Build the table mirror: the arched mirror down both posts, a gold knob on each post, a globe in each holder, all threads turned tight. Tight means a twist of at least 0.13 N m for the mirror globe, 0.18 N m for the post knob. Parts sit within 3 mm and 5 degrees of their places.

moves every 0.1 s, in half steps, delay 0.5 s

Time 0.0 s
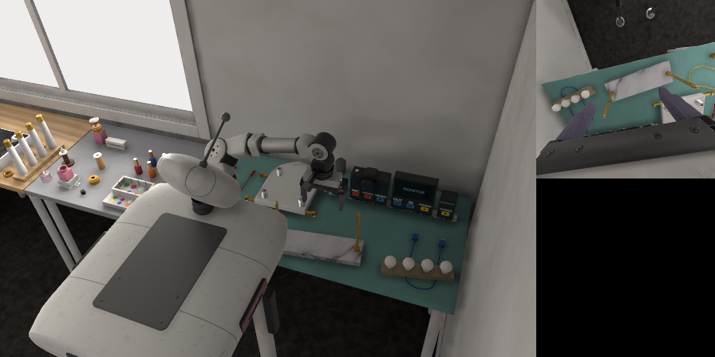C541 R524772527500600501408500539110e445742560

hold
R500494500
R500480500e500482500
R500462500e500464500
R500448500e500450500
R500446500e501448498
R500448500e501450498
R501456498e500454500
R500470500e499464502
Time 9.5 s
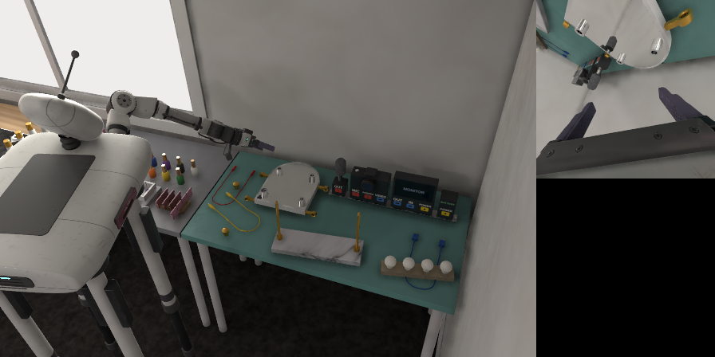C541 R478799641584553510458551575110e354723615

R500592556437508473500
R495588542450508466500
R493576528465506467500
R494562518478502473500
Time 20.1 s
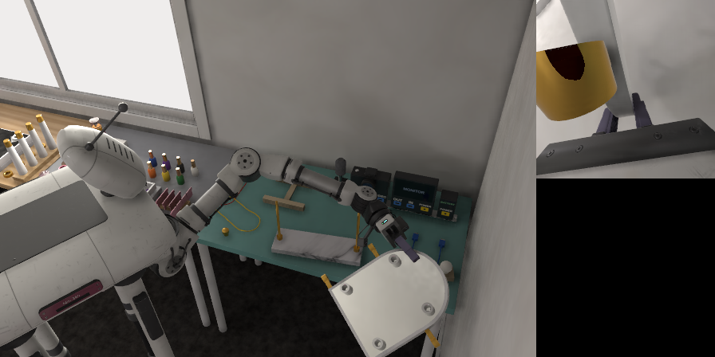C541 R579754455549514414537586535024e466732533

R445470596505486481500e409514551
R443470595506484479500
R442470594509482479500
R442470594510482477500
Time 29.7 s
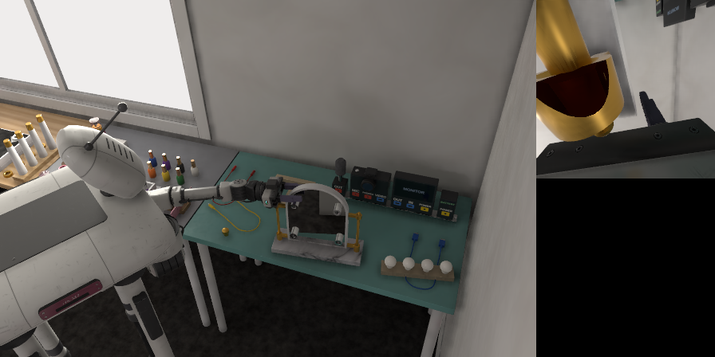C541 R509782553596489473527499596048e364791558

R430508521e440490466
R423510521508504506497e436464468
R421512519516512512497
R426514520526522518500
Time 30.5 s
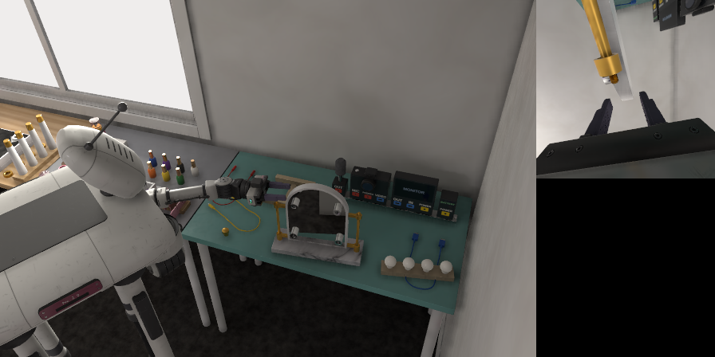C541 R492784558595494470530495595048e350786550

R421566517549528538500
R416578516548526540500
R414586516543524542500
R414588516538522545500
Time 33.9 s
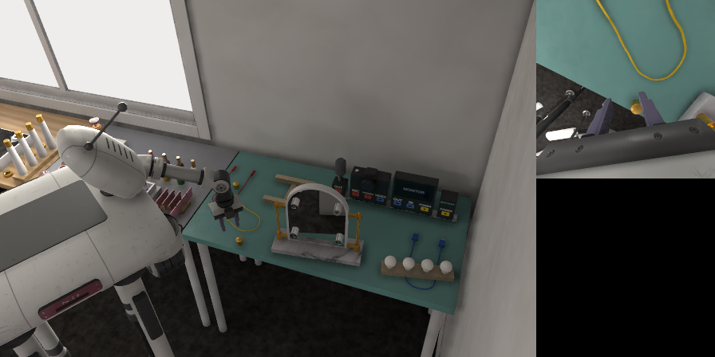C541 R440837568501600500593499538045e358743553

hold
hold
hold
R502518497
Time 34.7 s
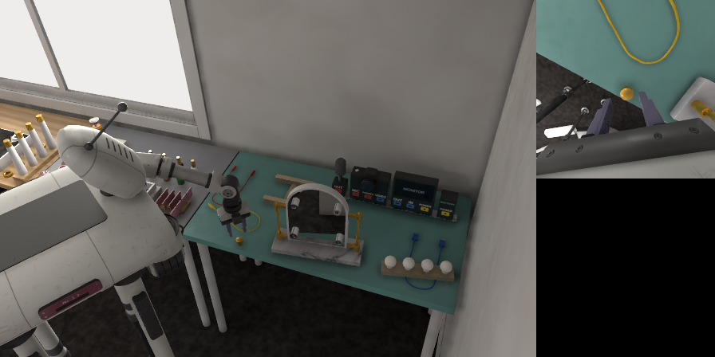C541 R446837562500600500593500538045e363743556

R500526500
R500512500
hold
hold
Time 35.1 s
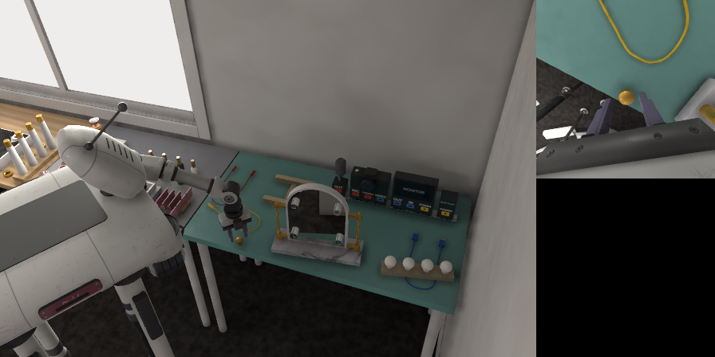C541 R446844561500600500593500538045e365746558

R500500500500500500492
hold
hold
hold
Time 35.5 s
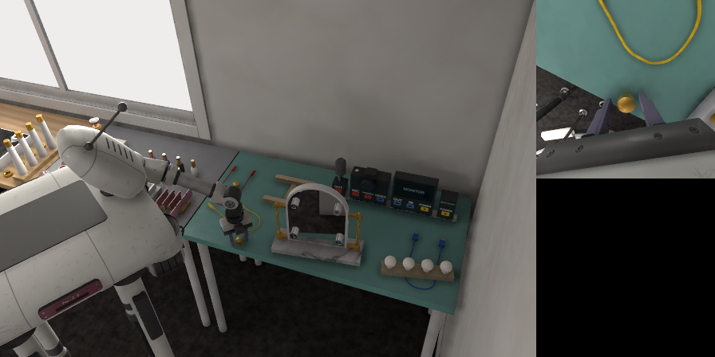C541 R446849561501600500593499538045e366750559

R500500500500500500492
hold
R500500500500500500492
hold
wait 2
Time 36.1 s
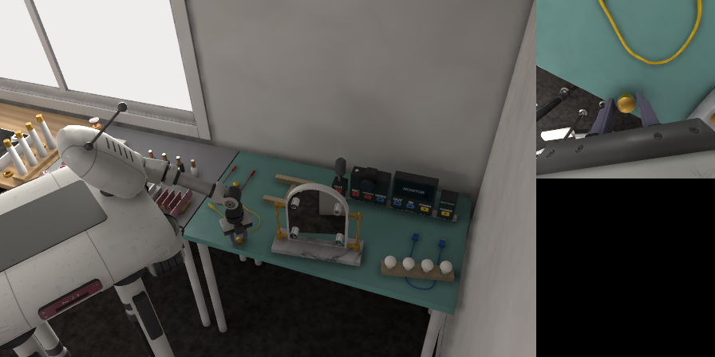C541 R446849561500600500593500538037e366750559

R504472501500498500492
R509442502500496500500
R517412501500490503500
R528398497500486503500e506468492
R542386495499482504500e514482501
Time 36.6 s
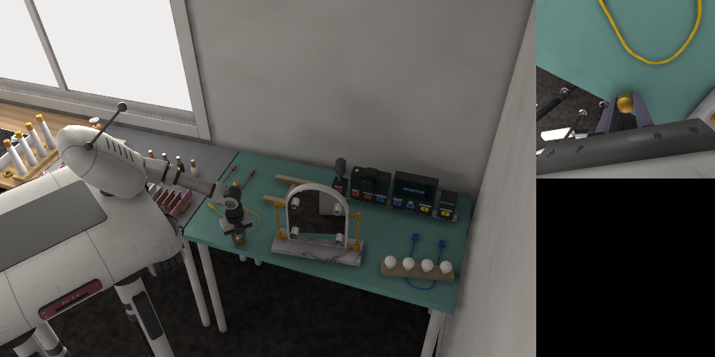C541 R446849561500600500593500538026e366750559

R549384493499480504500e523502510
R553382491501480506500e537488511
R555382488502478504500e543496516
R560382489502478501500e551482512
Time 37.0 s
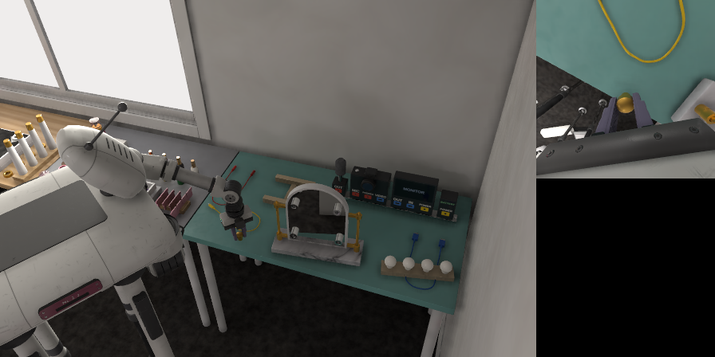C541 R448840561500600500591500541025e366744558

R566388491501478498500e560484514
R575398498501476498500e572486516
R582410503500474497500e579482513
R581436510500476497500
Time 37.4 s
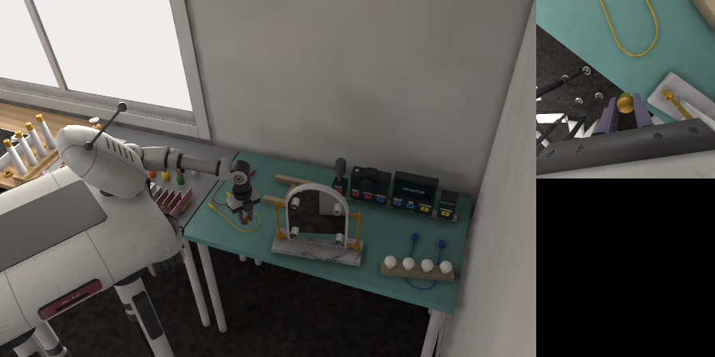C541 R457817559497600500585502552025e370741559

R573462511500478497500
R553486511500484497500
R532500508500490497500
R513506505
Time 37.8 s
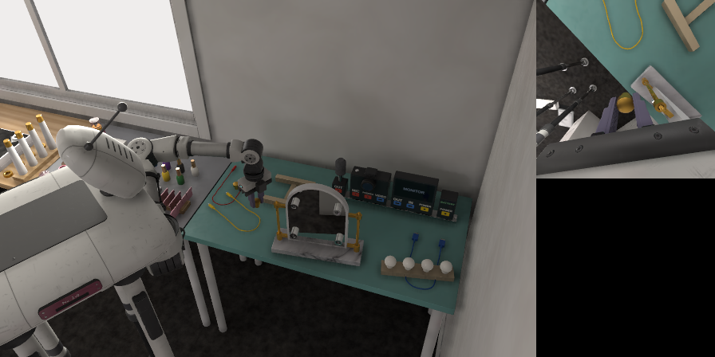C541 R470794557497600501576501565025e382738561

R504504501500498500500
hold
hold
hold
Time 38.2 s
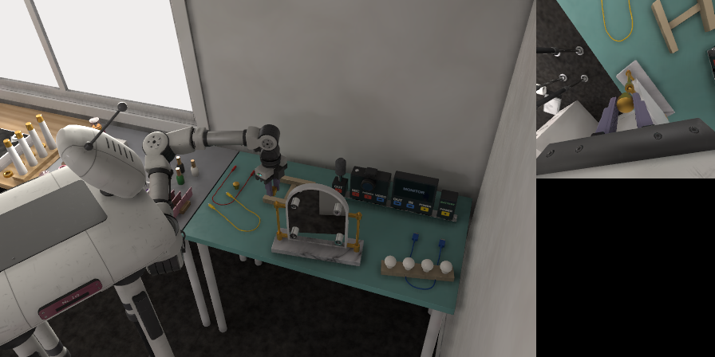C541 R485785559499600500565501576025e396734563

R497516500501500498500
R496532499
R496544499
R498540499
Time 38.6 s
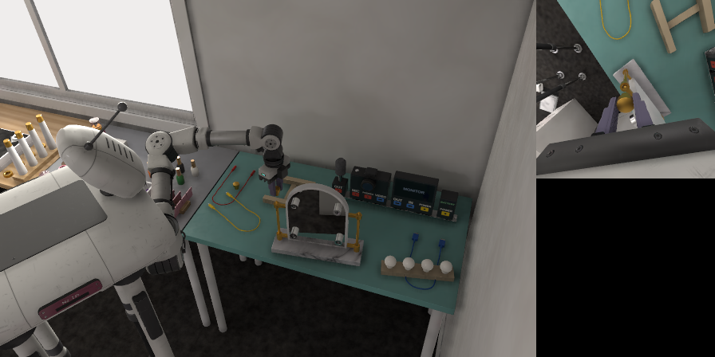C541 R486785560499600500564500577025e397734563

R500532500
R500522500
R500514500
R500508500500508500500
R498506499500546500500
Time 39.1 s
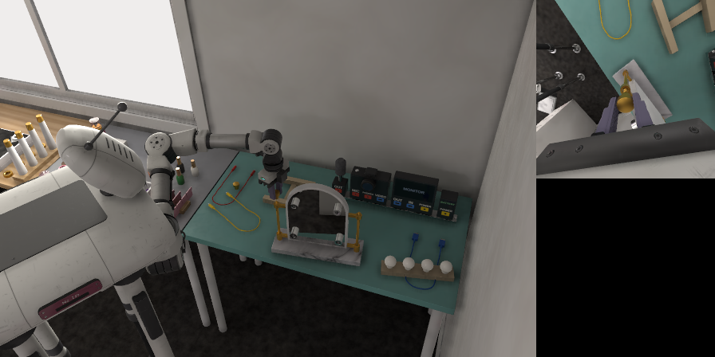C541 R485792560500600501564500577025e396737564

R500506500500592500500
R501506498500620500500e503540512
R501506498500626500500
R501506498500628500500
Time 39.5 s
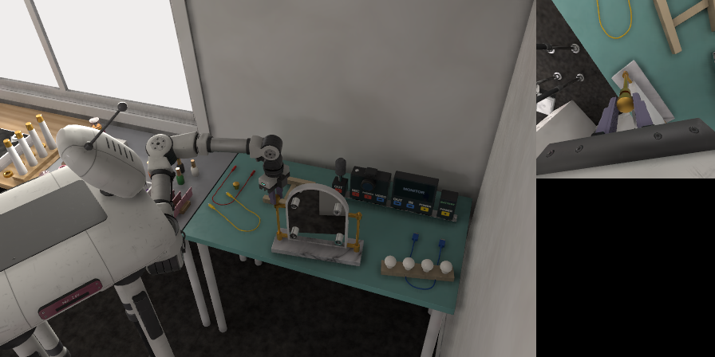C541 R485795560500600501564499577025e396738564

R501506498500628500500
R501506498500628500500
R501506498500626500500e505538509
R502506497500626500500
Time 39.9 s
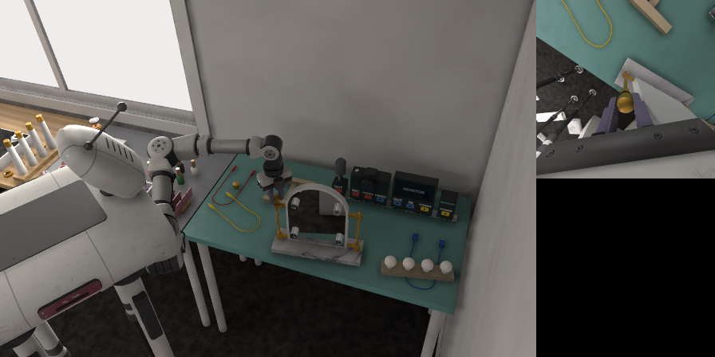C541 R485795560500600501593500536025e396742566

R502506497500628500500
R502506497500628500500e503500500
R502506497500628500500
R502506497500628500500
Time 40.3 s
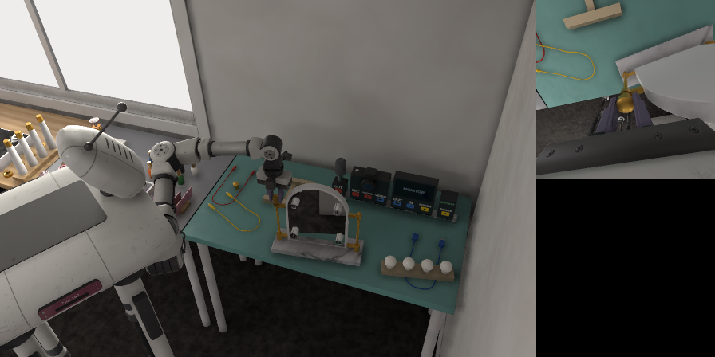C541 R485795560500600501583501444025e397750568

R504506495499628502500e500498500
R504506495499628502500e501490498
R502506494500628500500
R502506494500628500500
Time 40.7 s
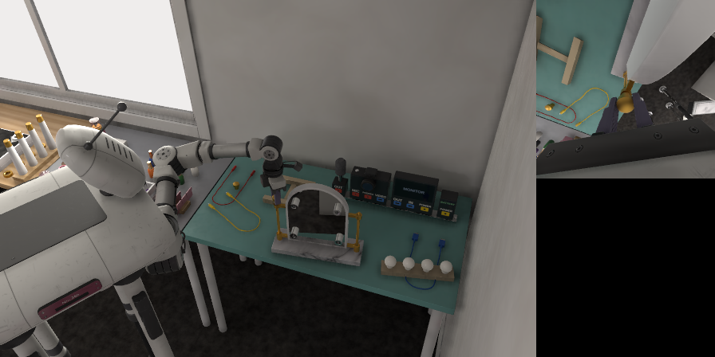C541 R485795560500600502522501402025e397753568

R502506494500628500500e501494498
R502506494500628500500
R502506494500628500500
R501506496499628502500e502506501
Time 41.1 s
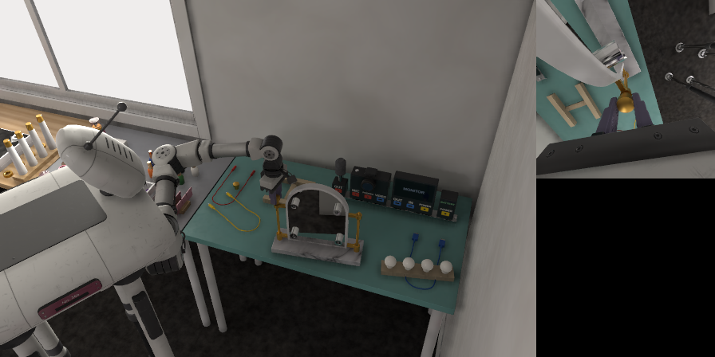C541 R485795560500600501432501427025e397753568

R501506496499628502500e498492499
R499506494499628502500
R499504494499622502500
R499500494499598502500
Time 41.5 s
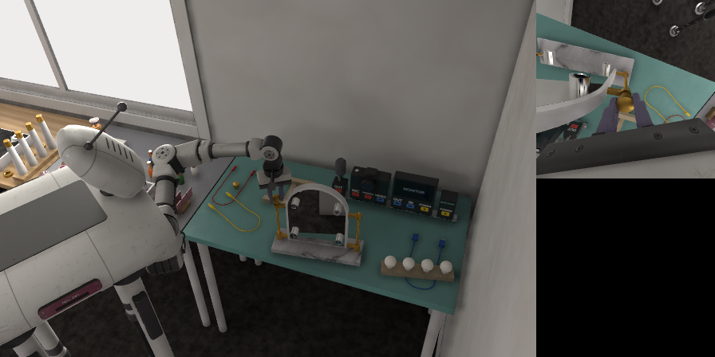C541 R485795560500600502400500493025e397752568

R499496494500570500500
R499494494500538500500
hold
hold
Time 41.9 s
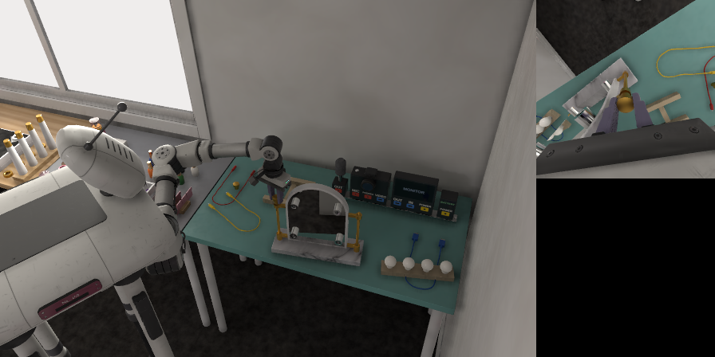C541 R485796560501600502438499578025e397754568

hold
R500494497499502502512
hold
hold
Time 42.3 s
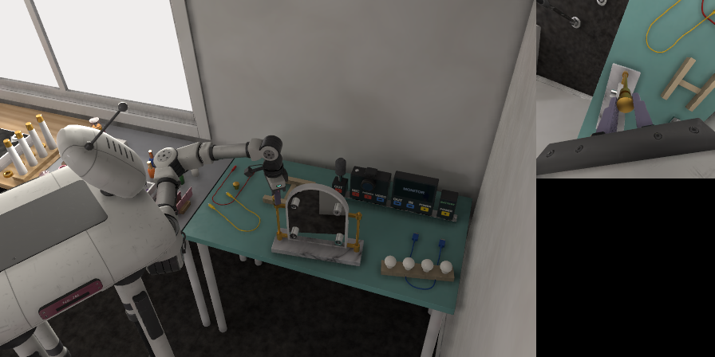C541 R485796560501600501474499597025e397756569

R498494496500500500500
R500496497
hold
R500502500500474500500
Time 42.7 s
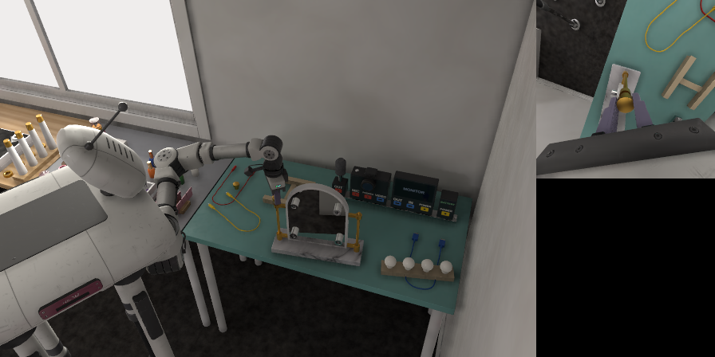C541 R485796560500600501475499597025e398756569

R499502502500426500500
R499502502500388500500
R502502501500372500500
R502502501500370500500
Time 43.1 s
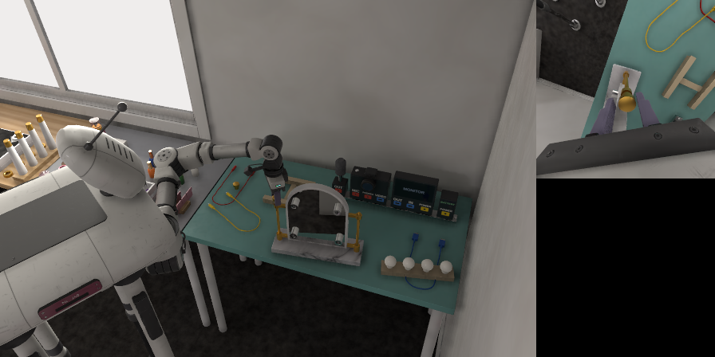C541 R485795560500600501475499597037e398756569

R500502500500370500500
R499502502498370499500
R499502502498370499500
R499502502500370500500e494460488
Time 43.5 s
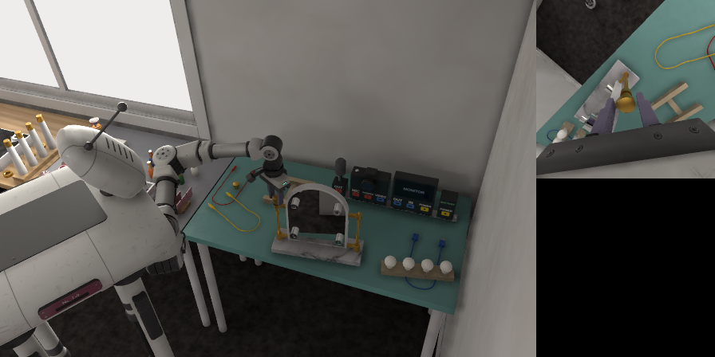C541 R485795560500600501430499571037e397753568

R500500500500370500500
R500500500500370500500
R500500500500370500500e500490497
R500500500500370500500
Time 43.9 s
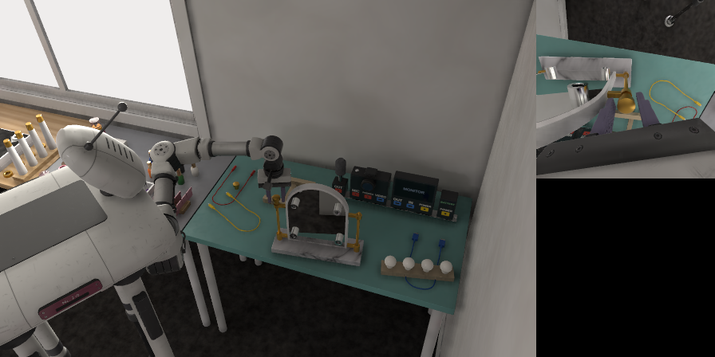C541 R485796560500600501401500490037e396747567

R503500500500370497500e500508503
R500500500501370498500e499504502
R500500500500370500500
R500500500500370500500e500500500
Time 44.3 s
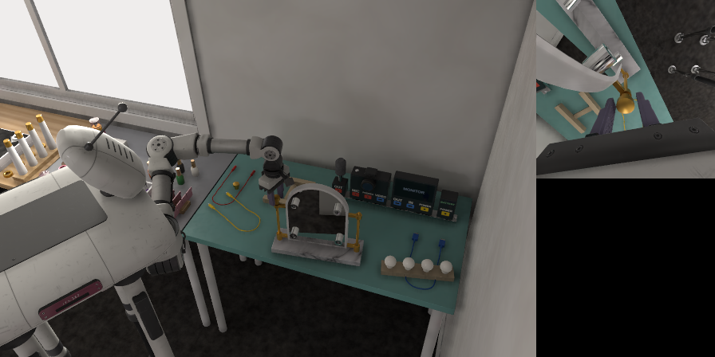C541 R485796560499600501455501411037e396739564

R500500500500370500500
R500502500500370500500e499512504
R499498502500370500500e500500500
R501500498500372500500e500508503
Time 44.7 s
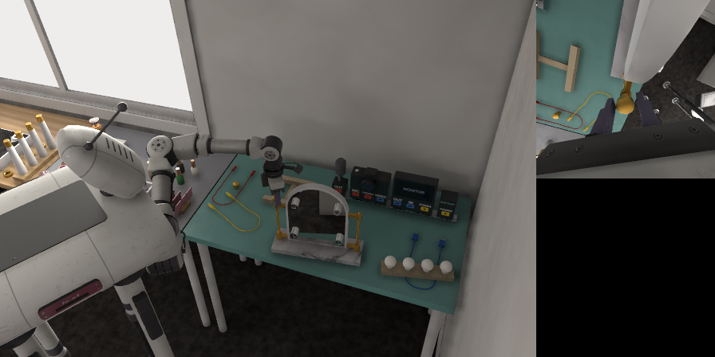C541 R485796560500600501541501409037e396739564

R500500500500370500500e500502500
R500500500500370500500
R500500500500370500500e497500500
R500498500500398500492e500506503
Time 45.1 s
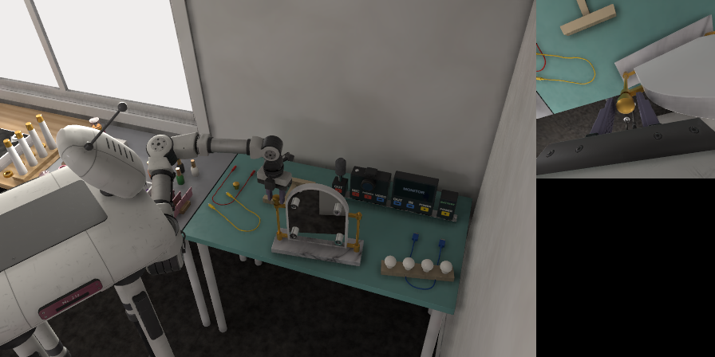C541 R485796560500600501593501464037e396739564

R500502500500444500500
hold
R500500500
R500498500500500500492
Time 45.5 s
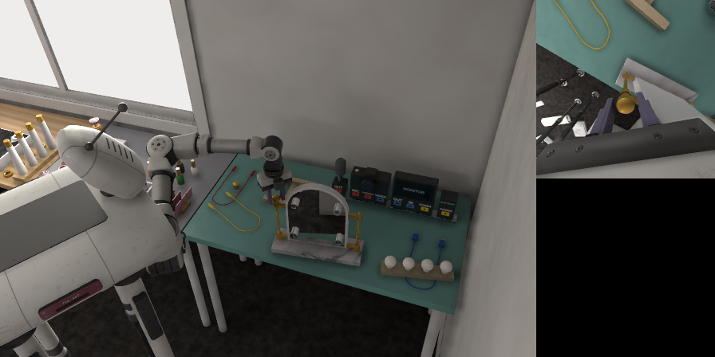C541 R485796560500600501587500550037e396739564

hold
R500500500
hold
R500500500500528500492
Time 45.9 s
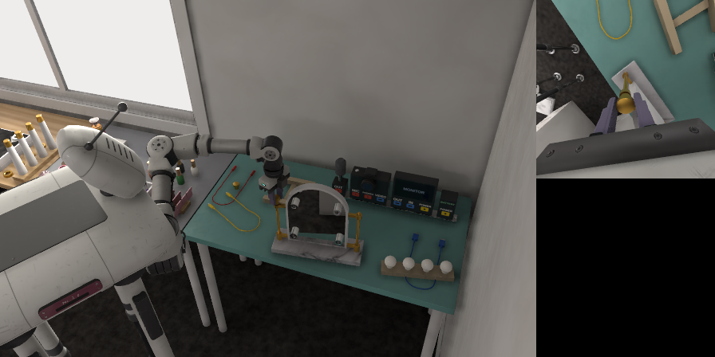C541 R485796560500600501564499577029e396740565

R500500500500574500500
R500500500500612500500
R501500498500628500500
R501500498500630500500
R501500498500630500500e504540511
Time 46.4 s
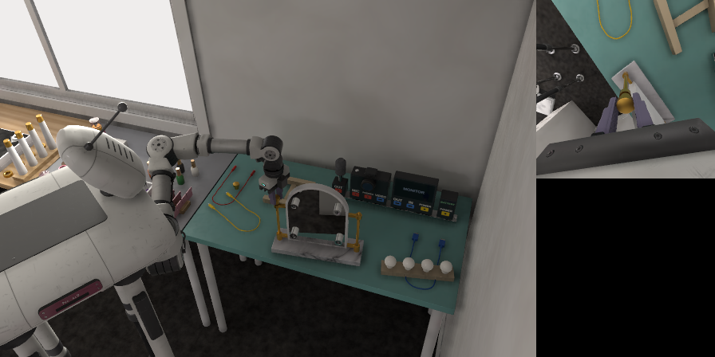C541 R485796560500600501564499577026e396740565

R500500500500630500500
R501500498500630500500
R501500498500630500500
R501500498500630500500e502506501
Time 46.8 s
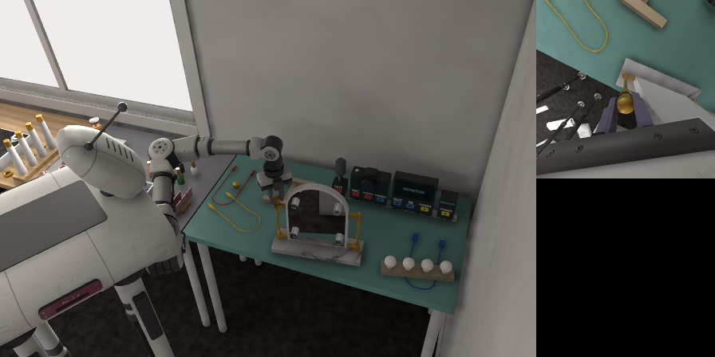C541 R485796560500600501599500512026e396746567

R501500498500630500500e501494498
R501500498500630500500
R501500498500630500500e503512502
R501500498500630500500e501492498
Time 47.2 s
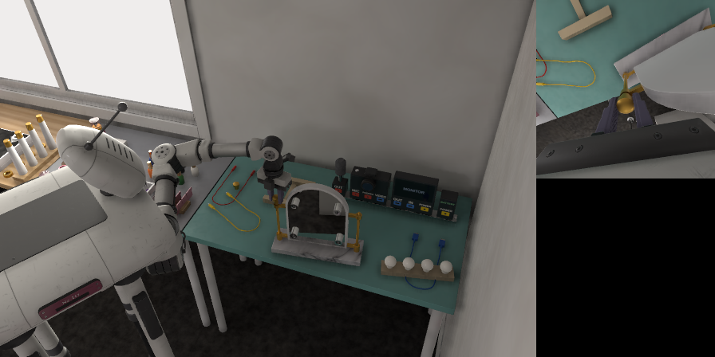C541 R485796560500600501572501431026e397753568

R501500498500630500500
R501500498500630500500
R501500498500630500500e498494499
R501500498500630500500
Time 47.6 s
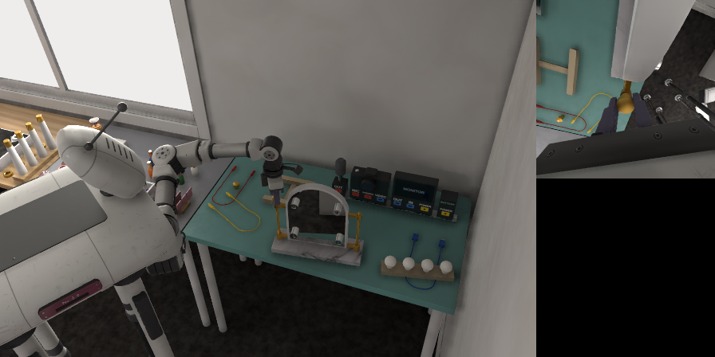C541 R485796560500600501492501400026e397754568

R501500498500630500500
R501500498500632500500e502506501
R501500498500630500500e500486497
R501500498500630500500
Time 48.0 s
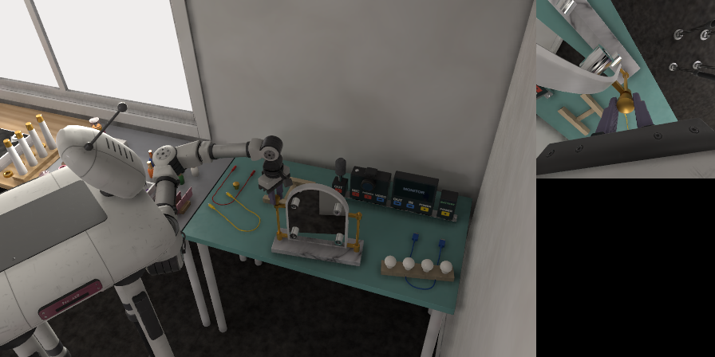C541 R485796560500600501424501435026e397754568

R501500498500630500500
R501500498500630500500
R501500498500604500511
R501500498500556500500
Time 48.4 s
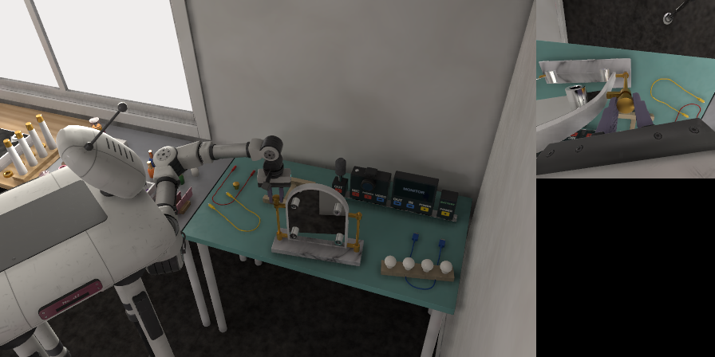C541 R485796560500600501404500529026e397753568

R501500498500518500500
hold
hold
hold
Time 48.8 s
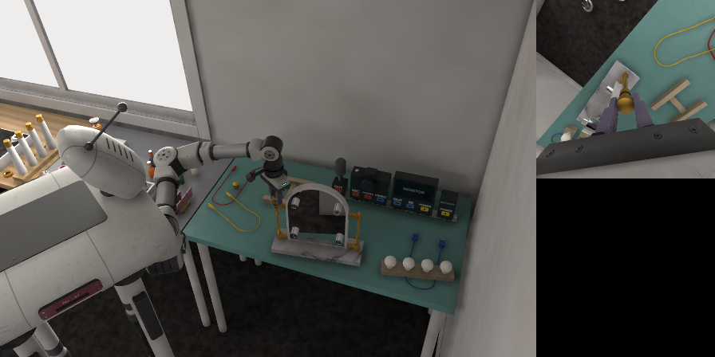C541 R485796560500600501452499588026e398755569

R500500500500472500500
R500500500500426500500
R499500502500388500500
R499500502500372500500
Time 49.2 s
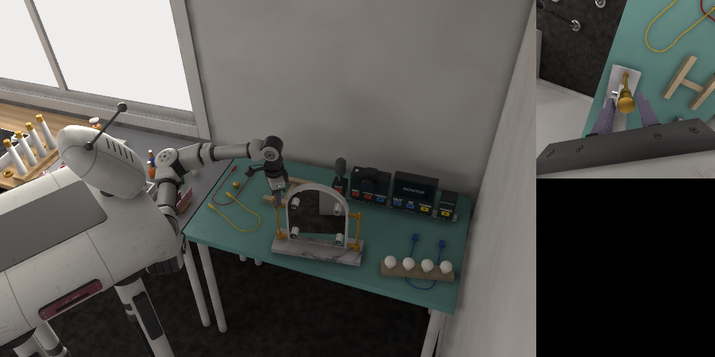C541 R486796560500600501476499597037e398757569

R500500500500370500500
R500500500500370500500
R500500500500370500500
R500498500500370500500
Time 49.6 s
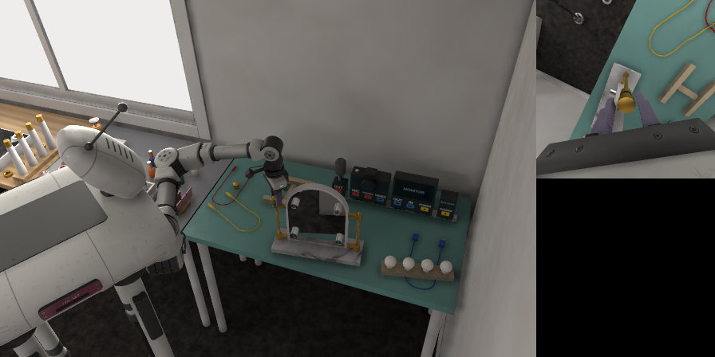C541 R485796560500600501447499585037e398755569

R500500500500370500500
R500500500501370498500
R499500502501370498500
R500498500498370499500
